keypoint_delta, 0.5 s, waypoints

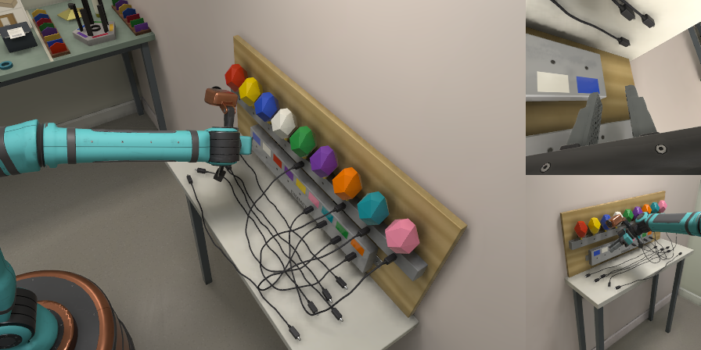R -73 787 876, 9 64 76, -99 1 11, 28. Camera 1761, 0 72 69, 100 0 0

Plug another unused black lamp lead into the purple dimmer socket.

R494531543416498514421497473
